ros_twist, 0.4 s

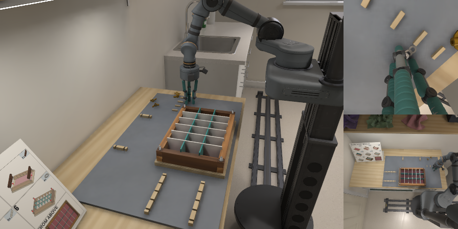R 524 -74 26, -1 0 -100, 99 -17 -1, 29. Base. Camera 205 1134 671, 29 -81 -50, -95 -31 -3

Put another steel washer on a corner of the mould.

twist: {linear: {x: 0.001, y: 0.000, z: -0.011}, angular: {x: 0.00, y: 0.00, z: 0.00}}
gripper: {position: 0.029}
cmd_vel: {linear: {x: 0.000, y: 0.000}, angular: {z: 0.000}}
